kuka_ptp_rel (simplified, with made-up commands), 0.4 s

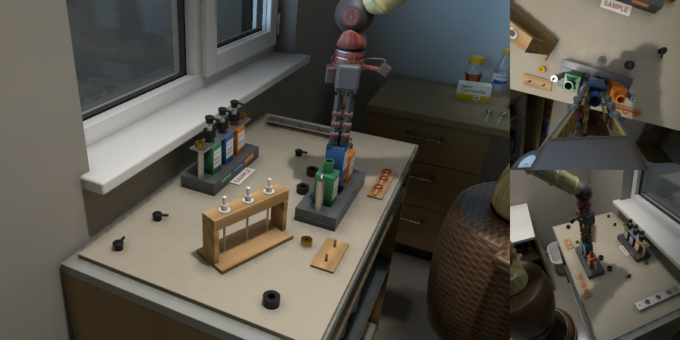R joints -28 -6 25 109 0 52 -12, 418 210 195, 0 0 -100, 65 -76 0, 21. Torso joints 165. Base. Camera -242 1075 655, 66 -59 -47, -66 -75 3

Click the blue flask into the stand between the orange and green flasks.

PTP_REL {A1 0.10, A2 0.33, A3 0.60, A4 0.29, A5 0.01, A6 -1.19, A7 -0.11}
GRIP(11.6)
